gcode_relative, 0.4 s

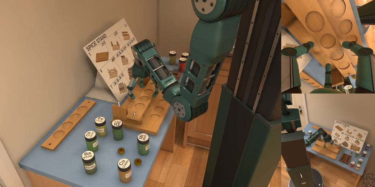R 146 -358 80, -1 0 -100, 21 98 0, 89, tips 0 -53 152, 45 26 152, -46 26 153. Base. Camera 429 467 680, -26 -78 -57, -94 33 -3

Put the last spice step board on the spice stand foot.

G91 G1 X42.0 Y-0.5 Z18.2 A0.3 B-0.1 C0.0 S88.3
M100 (middle) 1.1 -0.9 0.3
